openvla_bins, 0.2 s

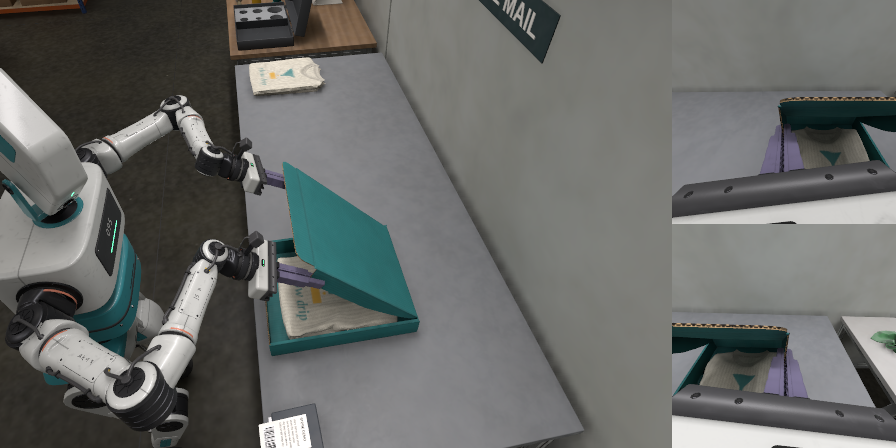R -43 135 1042, 84 25 48, 10 80 -60, 2. L -108 -109 1261, 83 20 52, 29 65 -71, 2. Base. Camera 1181, 1 -67 -75

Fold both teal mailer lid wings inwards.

117 139 137 130 137 120 7 117 139 137 131 137 122 7 128 128 128
